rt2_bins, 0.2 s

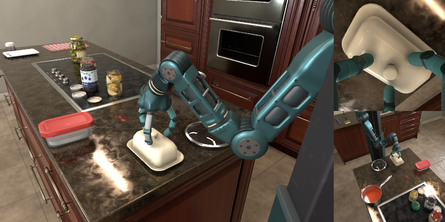R 178 405 76, 0 3 -100, -61 -79 -3, 59, tips 0 -35 152, 34 20 151, -35 20 152. Camera -445 298 478, 88 10 -46, 12 -99 2

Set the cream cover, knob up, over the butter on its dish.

0 129 127 141 129 128 127 140 128 128 128 129 128 128 131 126 128
